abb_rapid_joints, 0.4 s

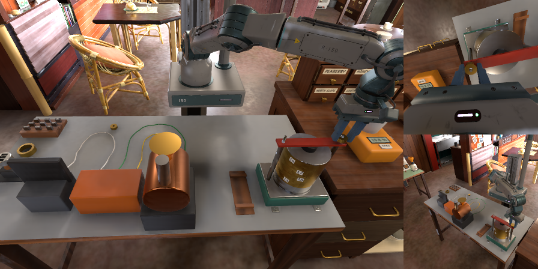R joints -10 61 65 57 -52 88 -111, 588 381 246, 0 -1 -100, -16 -99 1, 29. Torso joints 560. Base. Camera 998 -55 659, -72 7 -69, 7 100 3
MoveAbsJ [-10.3,60.6,64.9,57.3,-52.3,87.9,-111.0], vmax, fine, tool0;
g_MoveTo 28.8;
Set_torso [559.6];
Set_base [0.0,0.0,0.0];

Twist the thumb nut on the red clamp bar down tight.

MoveAbsJ [-11.0,58.6,61.0,58.0,-48.8,85.9,-89.7], vmax, fine, tool0;
g_MoveTo 0.3;
